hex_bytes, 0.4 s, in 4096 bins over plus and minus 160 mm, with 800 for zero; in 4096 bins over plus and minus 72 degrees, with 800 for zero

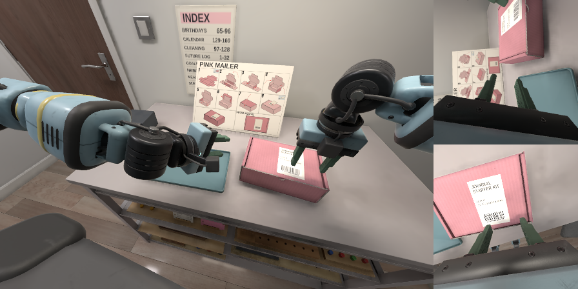R 245 297 251, 3 100 4, 94 -1 -35, 60. L 14 281 301, 63 49 60, -37 87 -32, 40. Base. Camera 425, 0 67 74, 100 0 0

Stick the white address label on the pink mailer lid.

7E6D456597FB88280574C800800800800800800A2E800800800
